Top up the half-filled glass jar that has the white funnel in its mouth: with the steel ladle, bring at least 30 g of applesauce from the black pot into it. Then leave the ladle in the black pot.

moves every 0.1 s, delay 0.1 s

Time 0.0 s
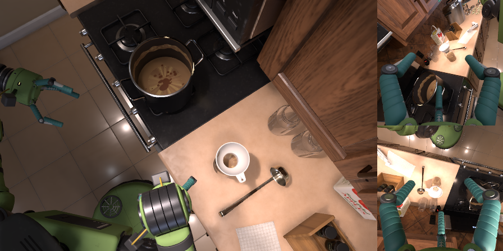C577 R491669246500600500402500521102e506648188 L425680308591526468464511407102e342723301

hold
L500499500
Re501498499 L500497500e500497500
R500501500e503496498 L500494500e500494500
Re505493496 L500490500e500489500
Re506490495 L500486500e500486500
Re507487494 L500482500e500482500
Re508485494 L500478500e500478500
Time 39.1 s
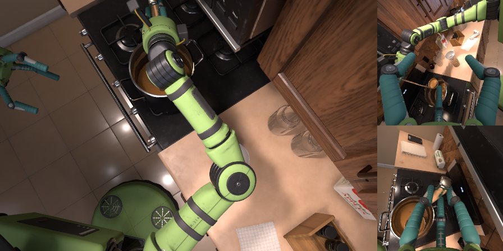C577 R480664365486542590545422544028e524667260 L425648308591526468464511407102e341690301

hold
hold
hold
hold
hold
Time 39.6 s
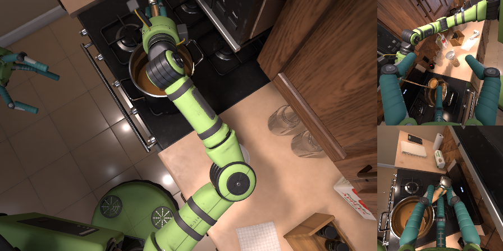C577 R480664365486542590545422544028e524667260 L425648308591526468464511407102e341690301

hold
hold
hold
hold
hold
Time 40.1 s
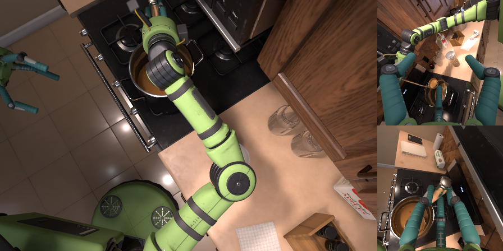C577 R480664365486542590545422544028e524667260 L425648308591526468464511407102e341690301

hold
hold
hold
hold
hold
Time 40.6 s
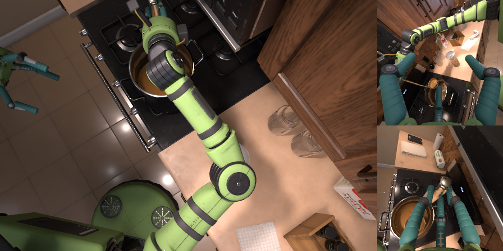C577 R480664365486542590545422544028e524667260 L425648308591526468464511407102e341690301

hold
hold
hold
hold
hold
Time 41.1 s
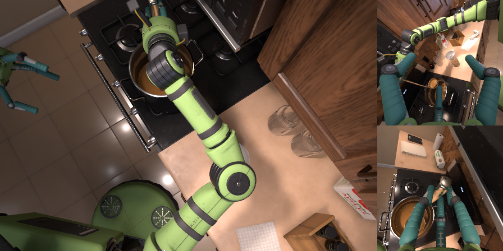C577 R480664365486542590545422544028e524667260 L425648308591526468464511407102e341690301

hold
hold
hold
hold
hold
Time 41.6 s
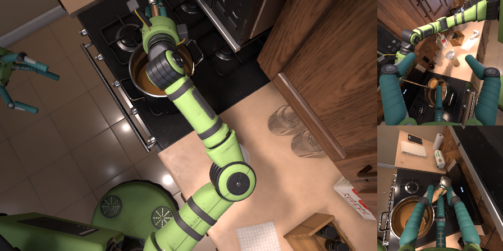C577 R480664365486542590545422544028e524667260 L425648308591526468464511407102e341690301

hold
hold
hold
hold
hold
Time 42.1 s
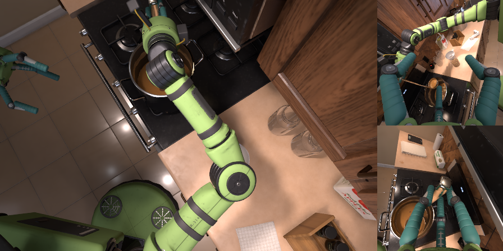C577 R480664365486542590545422544028e524667260 L425648308591526468464511407102e341690301

hold
hold
hold
hold
hold
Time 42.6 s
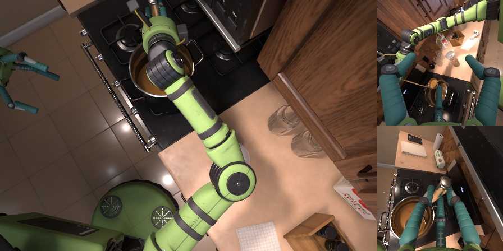C577 R480664365486542590545422544028e524667260 L425648308591526468464511407102e341690301

hold
hold
hold
hold
hold
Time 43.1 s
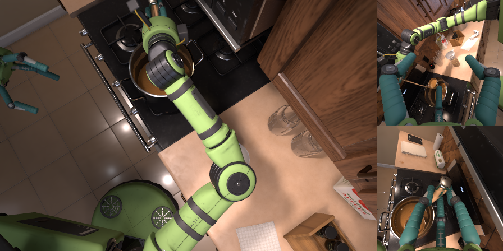C577 R480664365486542590545422544028e524667260 L425648308591526468464511407102e341690301

hold
hold
hold
hold
hold
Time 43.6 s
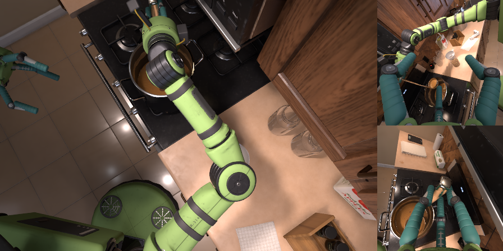C577 R480664365486542590545422544028e524667260 L425648308591526468464511407102e341690301

hold
hold
hold
hold
hold
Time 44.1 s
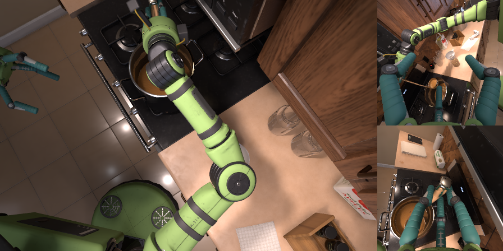C577 R480664365486542590545422544028e524667260 L425648308591526468464511407102e341690301

R500499499
R502499496
R505499493
R510498487500501500500
R515498481
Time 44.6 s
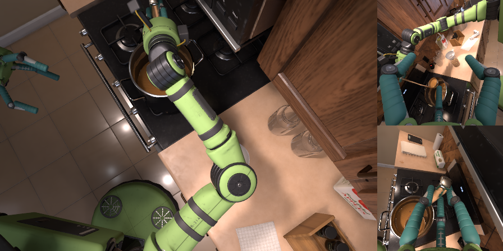C577 R482664363486542590545422543028e525667259 L425648308591526468464511407102e341690301

R521498474500502500500
R526498468499503500500
R532500462499505500500
R537500456499506500500
R542501451500508500500e529502452
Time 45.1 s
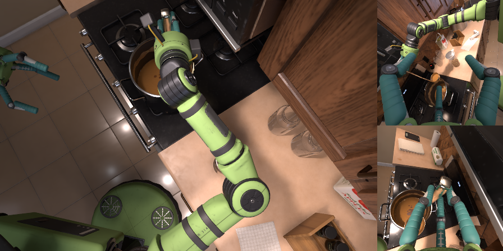C577 R491663352490542590547422542028e534668249 L425648308591526468464511407102e341690301

R547503447500509500500
R549504444500510500500
R551506442499511500500
R551506442499511500500
R551507442499512501500
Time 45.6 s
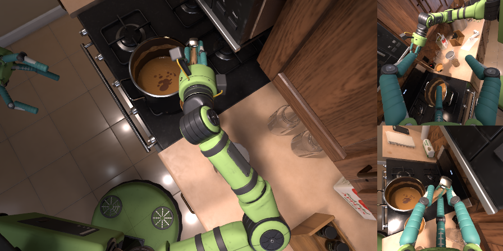C577 R509665332501542591551422535028e543671228 L425648308591526468464511407102e342691301

R551509443500512501500
R550510443500511500500
R548510445500510500500
R544511448499509500500
R539511453499508500500
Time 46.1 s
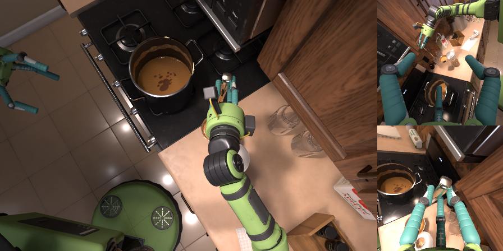C577 R528669309515542590557422527028e547675203 L425648308591526468464511407102e342691301

R534510458499506500500
R528510465499504500500
R522508471
R516507478
R512505484500501500500
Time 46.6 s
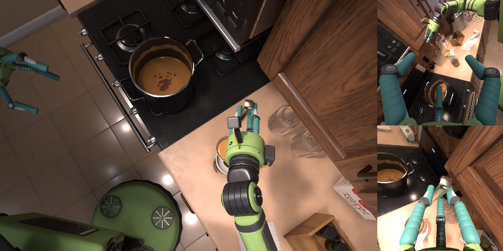C577 R538672297519543588558422525028e544677186 L425648308591526468464511407102e342691301

R508503490
hold
hold
hold
hold
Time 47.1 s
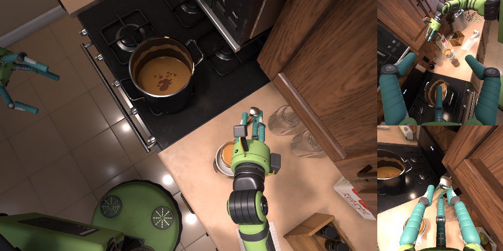C577 R539673296519542589558422525028e543678183 L425648308591526468464511407102e342691301

hold
hold
hold
R503499497501501502500
R507499494503502504500
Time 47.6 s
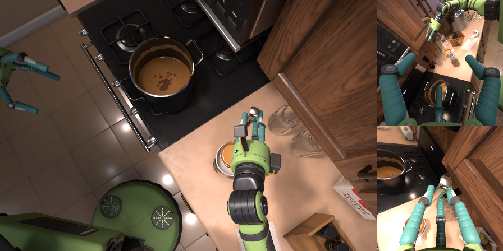C577 R540673295519542589558422525028e543678183 L425648308591526468464511407102e342691301

R514499489505504507500e494506482
R520499484507505509500e491509476 Le501501500
R527501478508506512500
R533503474510507515500
R537507471511508517500
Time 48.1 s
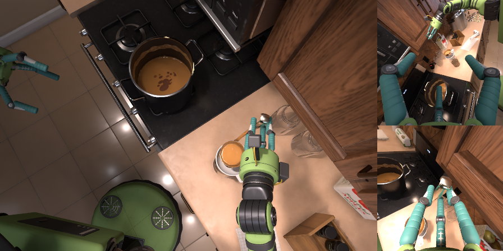C577 R547673290520537591568428514028e539680174 L425648308591526468464511407102e342691301

R539510470512509519500
R539514469511510519500
R540517469511510520500e479516471
R539521469511510520500
R539524469511509521500
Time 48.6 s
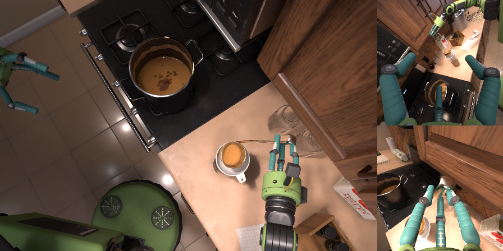C577 R561678279523528593584446495028e531685162 L425648308591526468464511407102e342691301

R538528470510509522500
R537531470510508522500
R535533472510508523500
R533536473510508523500
R530538475510508523500
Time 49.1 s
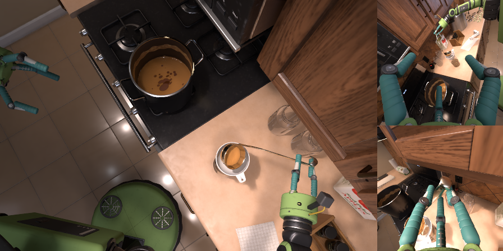C577 R575689268526522594594473480028e525693156 L425648308591526468464511407102e342691301

R528540477509507523500e488533499
R526542478509506524500
R523543480508506524500
R521545482508505524500
R518546484508505524500
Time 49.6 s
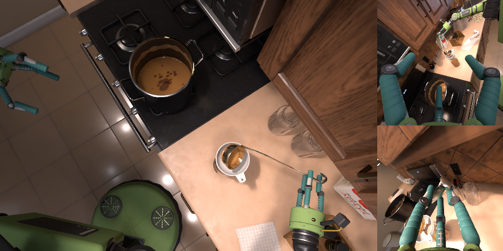C577 R585707259528519594595507471028e521704156 L425648308591526468464511407102e342691301

R516547486508504525500
R514547488508504525500
R511548490508504525500
R509548491508503525500
R505549493507502525500
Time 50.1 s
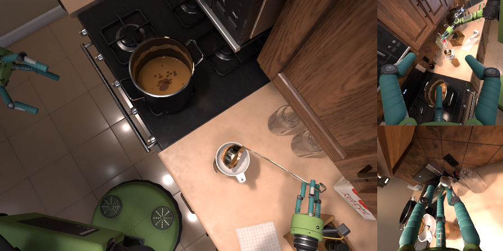C577 R590722255527518595588536469028e519714160 L425648308591526468464511407102e342691301

R503549495507501525500e495525516
R500549498507501525500e496525517
R498550499507501525500e496524518
R496549501507500525500e498521518
R494547503507500525500e499519519
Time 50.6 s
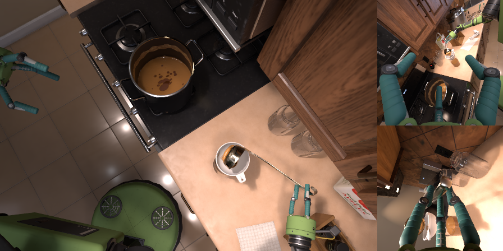C577 R591741254522517596572564473028e517723166 L425648308591526468464511407102e342691301

R493542504507499523500e500516519
R492537504506499520500e500514517
R492530504505499516500e500511514
R493522504504499512500e500508511
R495514503
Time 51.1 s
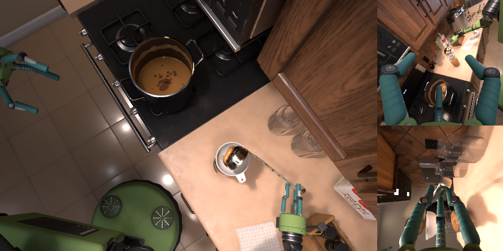C577 R588755256517514598554582479028e517728172 L425648308591526468464511407102e342691301

hold
R499503500501500503500
hold
hold
hold
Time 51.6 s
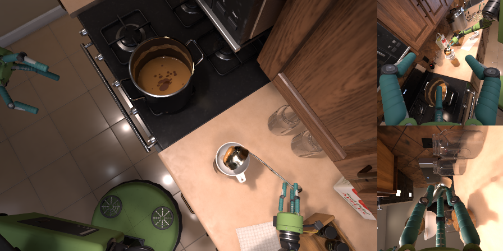C577 R587757256516513598552583480028e517729173 L425648308591526468464511407102e342691301

hold
hold
R500499500501500501500
hold
hold
